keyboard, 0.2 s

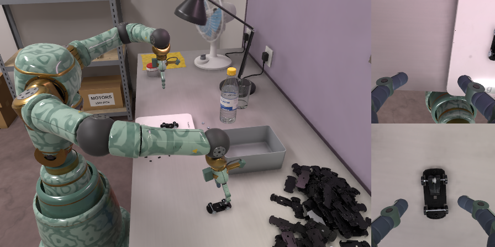R 88 562 503, 16 99 5, 32 0 -95, 41, tips 0 -26 96, 0 25 97. L -93 479 976, 0 100 0, 12 0 -99, 41, tips 0 26 96, 0 -26 97. Camera 619, -1 56 83, 100 2 0

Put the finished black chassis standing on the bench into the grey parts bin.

-
